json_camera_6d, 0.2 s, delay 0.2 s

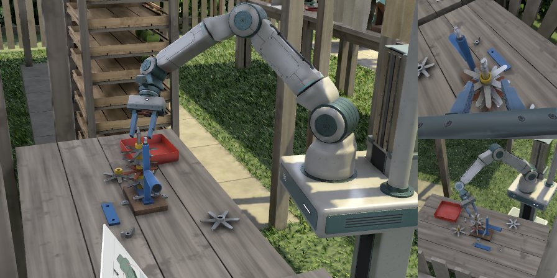R -208 -16 1615, -14 92 -37, -98 -8 17, 46. Camera 791, 1 -93 -38
{"arm": {"position": [-0.208, -0.016, 1.615], "rotation": [-0.127, -0.384, -0.914, -0.982, -0.081, 0.171], "gripper": 0.046}}

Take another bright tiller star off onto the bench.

{"arm": {"position": [-0.210, 0.017, 1.598], "rotation": [-0.119, -0.391, -0.913, -0.985, -0.072, 0.159], "gripper": 0.046}}
